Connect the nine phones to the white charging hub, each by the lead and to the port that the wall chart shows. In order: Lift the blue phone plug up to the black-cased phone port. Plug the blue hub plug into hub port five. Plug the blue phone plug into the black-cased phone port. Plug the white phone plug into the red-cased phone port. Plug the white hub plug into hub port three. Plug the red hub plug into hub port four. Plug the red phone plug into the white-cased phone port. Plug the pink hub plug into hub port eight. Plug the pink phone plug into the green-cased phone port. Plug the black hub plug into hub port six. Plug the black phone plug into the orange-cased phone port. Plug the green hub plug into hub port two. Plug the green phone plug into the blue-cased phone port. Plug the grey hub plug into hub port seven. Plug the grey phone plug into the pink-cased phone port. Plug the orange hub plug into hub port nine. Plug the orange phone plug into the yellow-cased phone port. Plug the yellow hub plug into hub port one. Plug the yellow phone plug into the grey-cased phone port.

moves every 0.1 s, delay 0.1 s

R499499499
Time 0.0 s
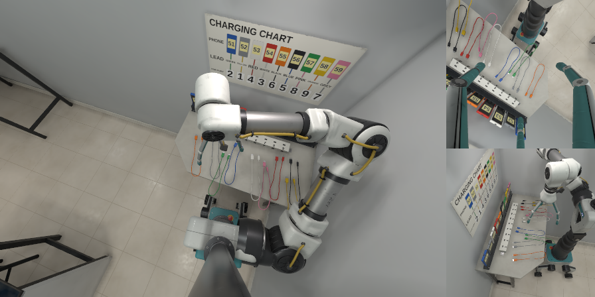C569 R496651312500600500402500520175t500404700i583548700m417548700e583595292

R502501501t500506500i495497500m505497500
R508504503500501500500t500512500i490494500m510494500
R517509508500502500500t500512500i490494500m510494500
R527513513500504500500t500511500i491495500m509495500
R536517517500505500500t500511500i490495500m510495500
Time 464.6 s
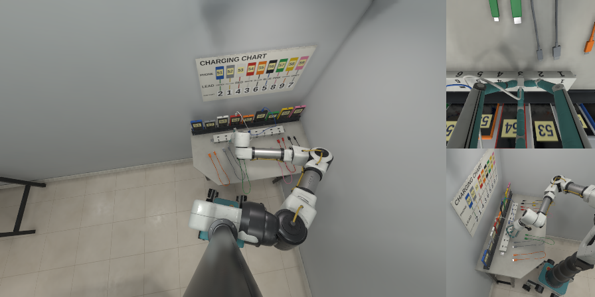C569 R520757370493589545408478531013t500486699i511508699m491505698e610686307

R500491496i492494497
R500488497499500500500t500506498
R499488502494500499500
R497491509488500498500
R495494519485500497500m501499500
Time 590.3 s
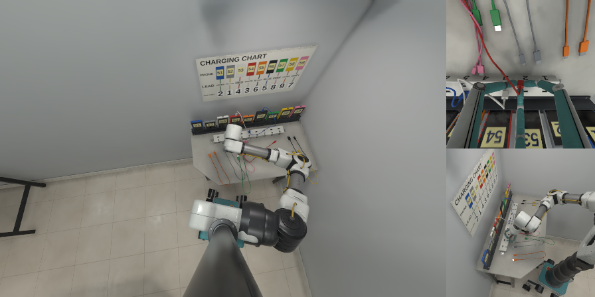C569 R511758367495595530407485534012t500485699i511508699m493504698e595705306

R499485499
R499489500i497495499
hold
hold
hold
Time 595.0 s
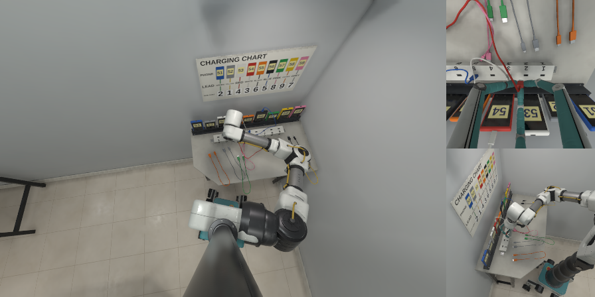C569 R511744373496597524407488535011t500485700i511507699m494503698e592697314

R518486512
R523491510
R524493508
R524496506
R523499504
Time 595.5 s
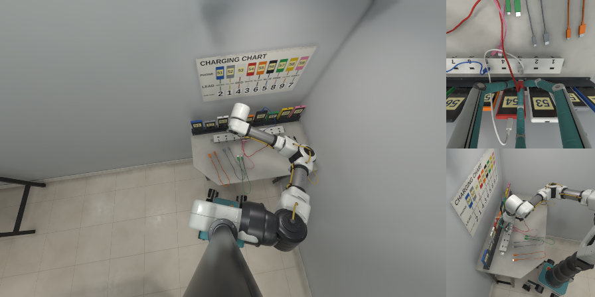C569 R520740378496597524407488535011t500485700i511507699m494503698e596693313

R524501503
R523504503499500499500
R520509503497500499500
R514515503495500499500
R509520503494500499500
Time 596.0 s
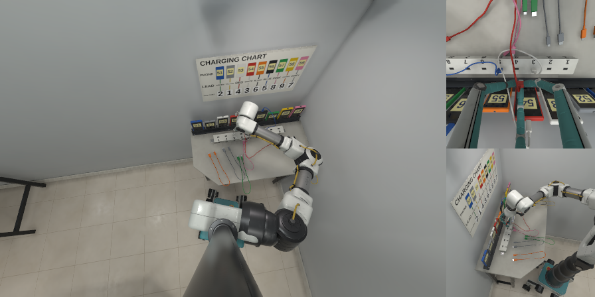C569 R530742380497597522407489535011t500485700i511507699m494503698e602692310

R506522502494500499500i495496498m501500500
R503522500
R501520499498500499500e500504498
R500516498
R499512498
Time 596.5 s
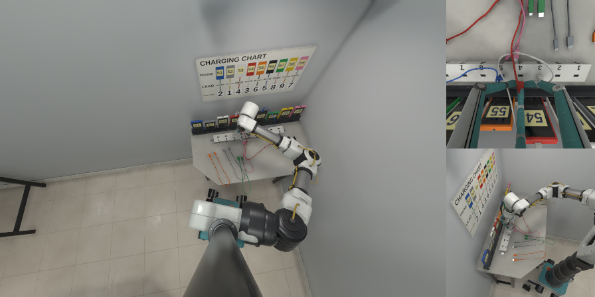C569 R532751380498599516407492535010t500485700i510508699m495504698e601695309

R499507499
hold
hold
hold
hold
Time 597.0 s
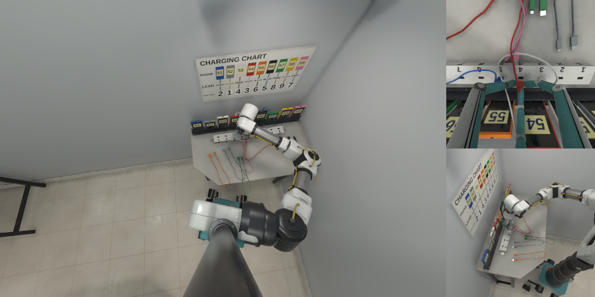C569 R532754380498599516407492535010t500485700i510508699m495504698e602695309

hold
R499500499498498499500
R498501499496495497500t500507498i493494498m502498499
R498501499495493495500m503498499
R497501499495492495500t500508497i492493497m504497498
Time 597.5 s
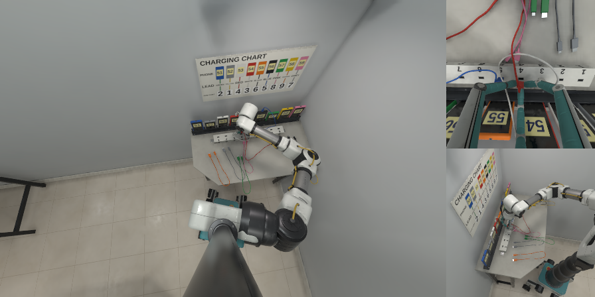C569 R532754380499599513406495532009t500486700i510509699m495503698e601695309

R498502500496494496500t500509497i490491496m506496498
R498502500498497498500t500511496i489490495m507496497
R499502500t500510497
Rm507496497
R499501499
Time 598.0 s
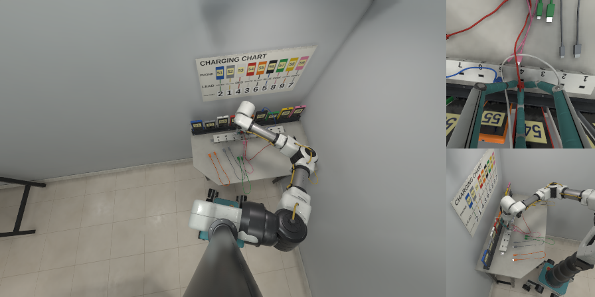C569 R532756380503600509404500527008t500487699i509509699m496503697e598693312

hold
hold
hold
R499499499498497501500
R500499499496495502500
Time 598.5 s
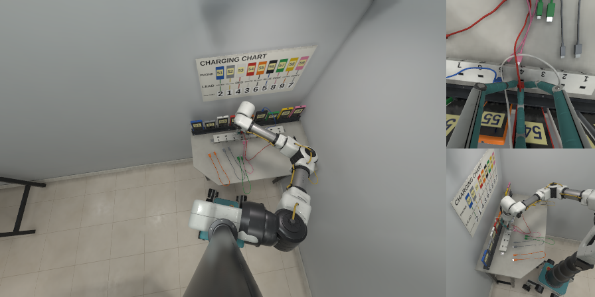C569 R532756380503600509404500527008t500487699i509509699m496503697e598694312

hold
R500500500
hold
R499501500
hold
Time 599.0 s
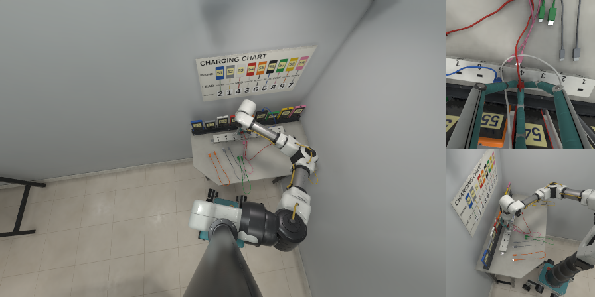C569 R533756380500600506403499522008t500487699i509509699m496503697e598693312

R499501500
R498501500
R498502499
R499502499
hold
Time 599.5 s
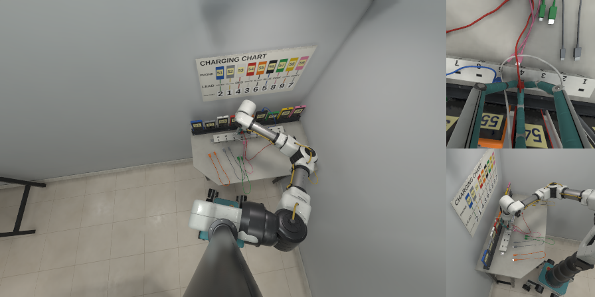C569 R532757380501600506403499522008t500487699i509509699m496503697e598693312

Rt500512496i487488494m509494496
Rt500514495i485487493m511493495
Ri484487493m512493495
hold
hold
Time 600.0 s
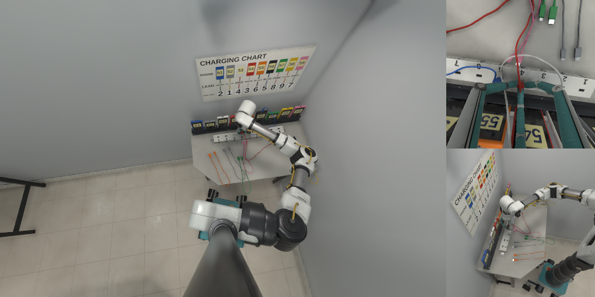C569 R532757380501600506403499522007t500487699i508509699m496502697e598694312

Rt500517494i480484491m516491493
R499501499t500518493i479483490m517490492
R499502499500498500500
R499502499500497500500
R499503499500499500500
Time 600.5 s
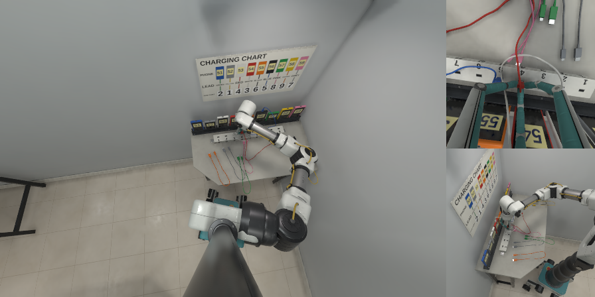C569 R533757380500600506402499521006t500488698i507509699m496502697e598694312

R498503499500503500500
R498503499500501500500
R498503499500497500500
R499503499
R499503499500499500500
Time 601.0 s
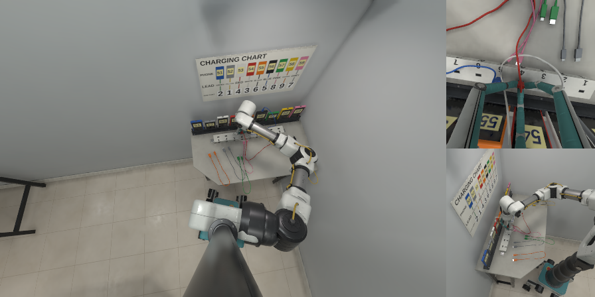C569 R532758380500600506402499520006t500488698i507509699m496502697e598694312

hold
hold
hold
R499504499t500521492i477481488m520489490
R499505499i476481487m520488489
R499506498
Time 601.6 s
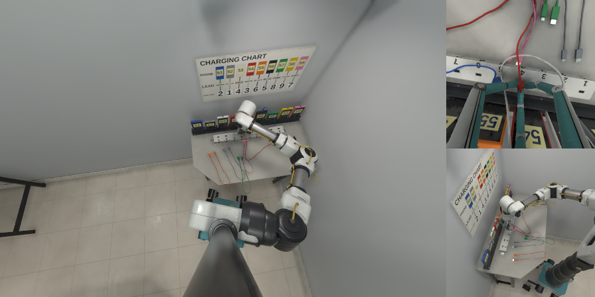C569 R532758381500600506402499520005t500488698i506510699m497502697e598694312

Rt500521492
R499506498
R499506498
hold
R499506498
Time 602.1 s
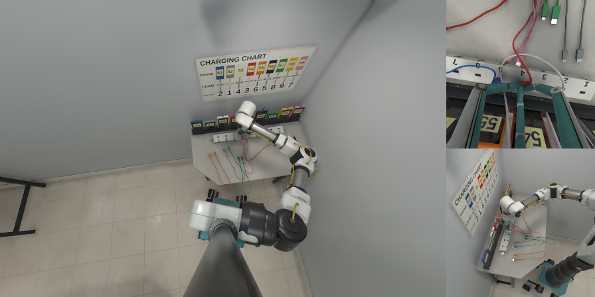C569 R532759380500600506402499520001t500491697i500508696m502498693e598694312

R499500499t500518493i483482490m514492493
Rt500497502i507496503m491506506
Rt500499502i505495503m494504506
Ri503494502m495504505
Rt500504500i498494500m499502503
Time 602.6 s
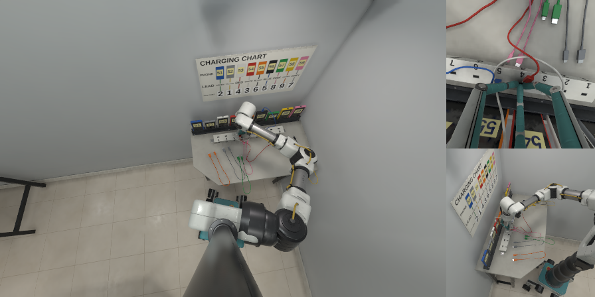C569 R532760380500600506402499520002t500489699i505507700m498500698e598695311

Rt500505500i496495500m503499501
Rt500505500m502500500
Rt500506500
Rt500505498i492495496m506498497
Rt500505498i491494496m508496497
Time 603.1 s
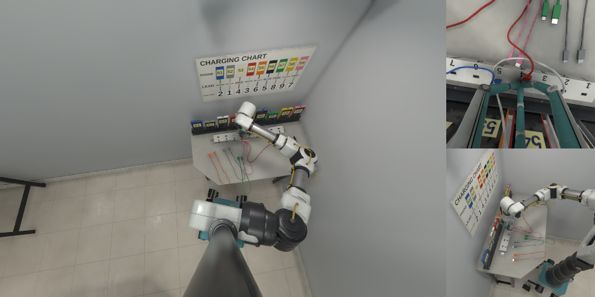C569 R532760380500600506402499520000t500493700i505504701m496502700e598695311

Rt500505498
hold
hold
R499497499t500504498i493496497m506497497
R499494499t500500499i499500498m500501498
R499490500t500496499i505503498m494504499
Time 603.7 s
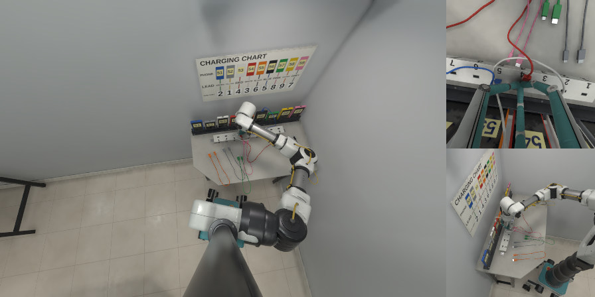C569 R532760380500600506402499520000t500493700i505503701m496502700e598695311

R498486500t500499500i502501499m497502500
R498484500t500496500i505503500m495503500
R498482499t500492501i507504501m493505501
R499482497502502501500t500491500i507504500m492505500
R499484496506505502500t500495500m495503500
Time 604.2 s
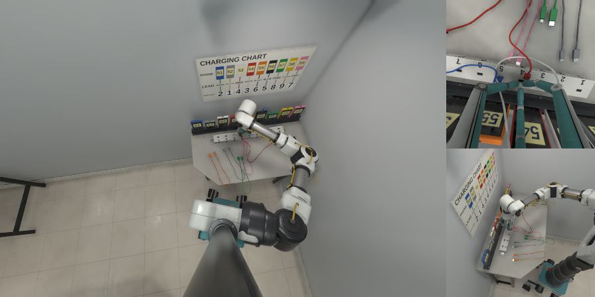C569 R532755380500600506402499520013t500487699i511506699m489506699e598693312

R499488494510508503500
R499491492513510504500i501501500
R499493492513510504500
R498494492512509504500
R498495495508506503500
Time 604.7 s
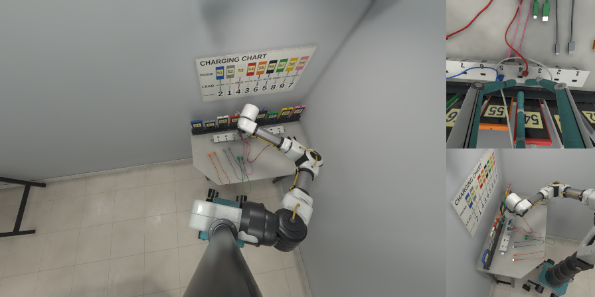C569 R532750379497598520405491530024t500482699i516509699m484509699e604695307

hold
hold
hold
hold
R498499498501500500500
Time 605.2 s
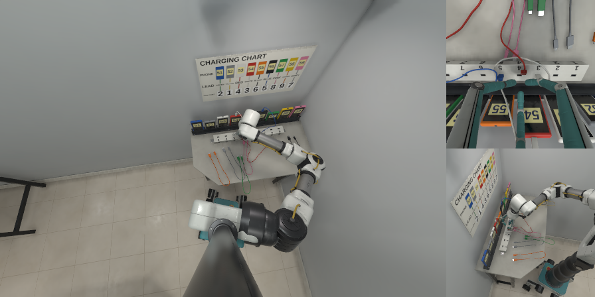C569 R532749378496596527407486534024t500482699i516509699m484509699e606697304

R498500494502500500500i499500500m501499500
R498501490503500500500t500511496i486492495m514492495
R497503485504500500500t500502500i499499500m501499500
R497503484504501500500t500505499i493496498m507496498
R496504484504501501500t500517494i479488491m521488491
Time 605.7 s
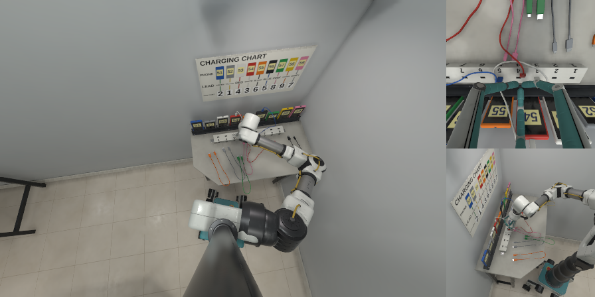C569 R531750375495595530407485533011t500487698i510506698m490506698e608698302

R497504487503500501500t500502500i497498500m503498500
R498505491t500493503i508505503m492505503
R499506495501500500500i508505503m492505503
R499507496
R499508497
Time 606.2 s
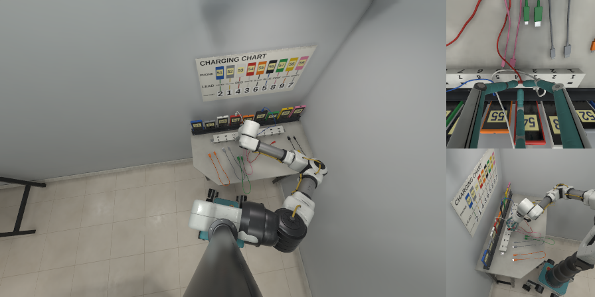C569 R531752371495594534407483533014t500486699i512506699m488506699e610701299

R499506497
R499505498
R499503498
hold
hold
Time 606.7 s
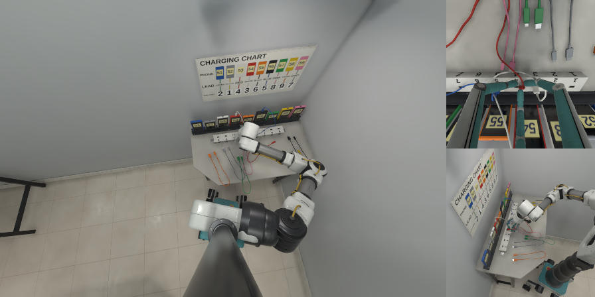C569 R531755370495594534407483534015t500486699i512507699m488507699e610702297

hold
R498499500
R497500501
R496500502
R496500502
hold
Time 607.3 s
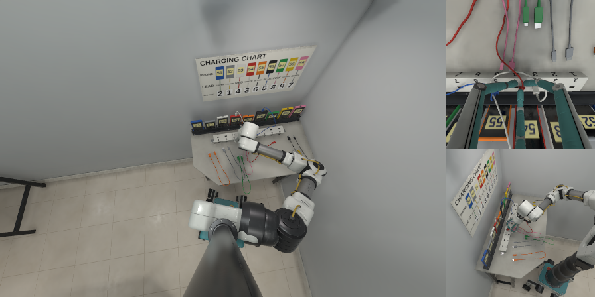C569 R530755371495594534407483534015t500486699i512507699m488507699e609702298

hold
hold
hold
Rt500504498i495497498m505497498
Rt500502500i499500500m502500500
Ri499500500m501500500
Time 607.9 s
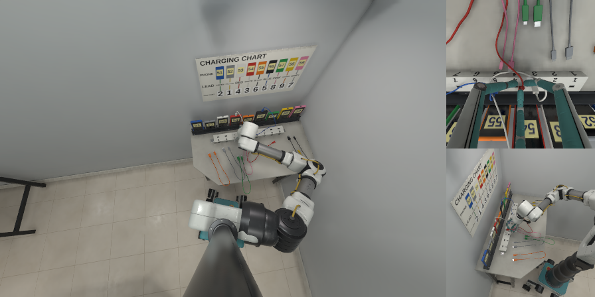C569 R530755371495594534407483534013t500487699i511506699m489506699e609702298

Rt500503499i495497498m505497498
Rt500499501i501501501m499500501
Rt500502499i497498499m503498499
Rt500499501i501501502m499501502
Rt500502500i498499500m502499500
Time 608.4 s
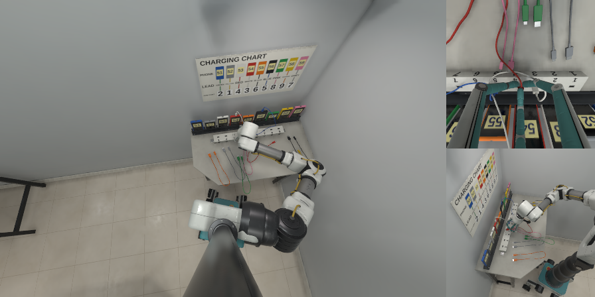C569 R530755371495594534407483534006t500490698i508505698m492504698e609702298

Rt500505499i494497498m507497498
Rt500503500i497498500m503498500
Rt500503501i498499501m503499501
Ri497499501m503499501
Rt500505500i496498500m505498500
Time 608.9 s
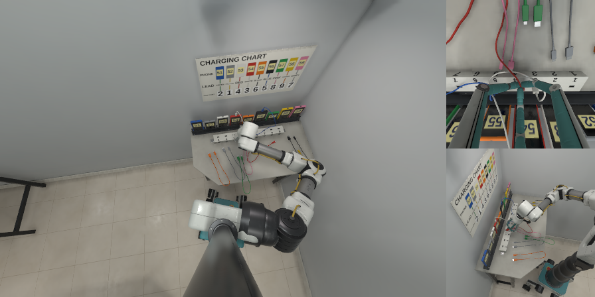C569 R530755371495594534407483534003t500492699i507503699m493504700e609702298

Rt500506500i495497500m507497499
Rt500507499i494497499m508496498
Rt500508499i493496499
Rt500507497i492496497m509495496
Rt500511495i487492494m514491493
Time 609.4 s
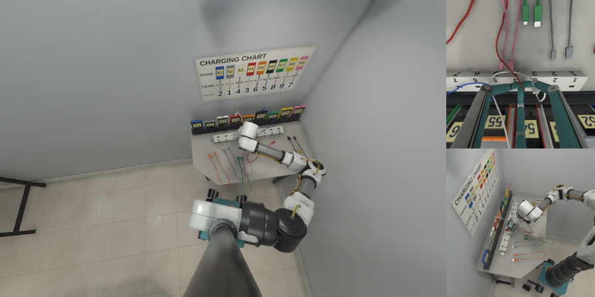C569 R530755371495594534407483534001t500495701i507504701m493504702e609702298

Rt500511495i486491493m515491493
Ri487492494
hold
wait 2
R499496499t500514495i483490493m518489492
R499493499t500515494i482490492m519488491
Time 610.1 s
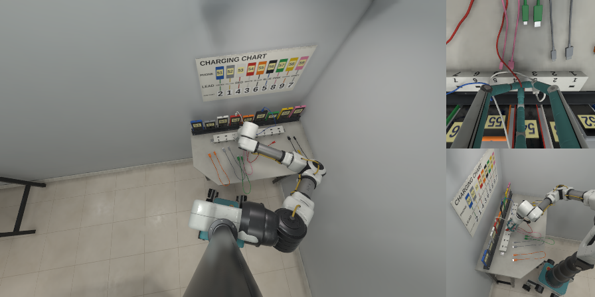C569 R530755371495594534407483534000t500496700i506504701m494504701e609702298

R499490501m520488491
R500489503499500499500
R501489507497500499500
R502490511496500499500
R502492512495500499500
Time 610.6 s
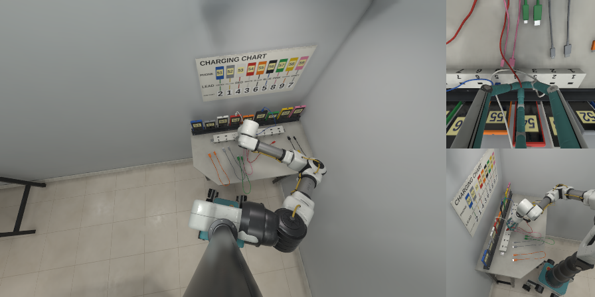C569 R530752372495594533407484534000t500496700i505503701m494504701e609701300

R502492510496499499500
R501495506497499500500
R500497502
hold
hold
